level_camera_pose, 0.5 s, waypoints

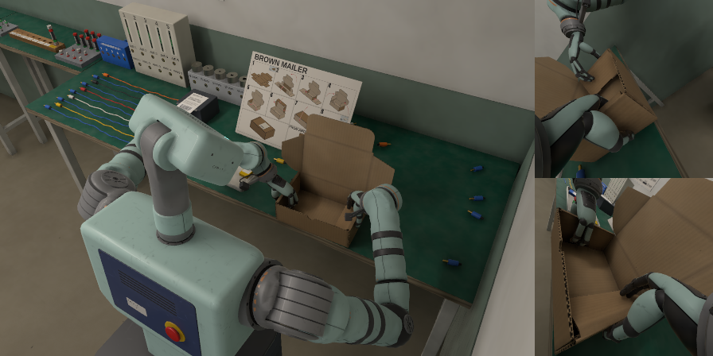R 196 974 840, -9 99 6, -12 -7 99, 58, tips 11 5 105, 18 72 106, 4 79 105. L -1 1019 924, 1 100 0, -95 1 32, 3, tips 12 -32 102, 19 -47 103, 4 -50 103. Base. Camera 1037, -4 70 72, 100 5 0
R549743460491599506488493599058t500500500i500500500m500500500 L500755481501600500405501532003t500500500i500500500m500500500 B500500500

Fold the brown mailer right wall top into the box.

R549745460491599506488493599035t502511499i500494499m499490500 L500757481500600500405500533000t507470482i497517491m500506498
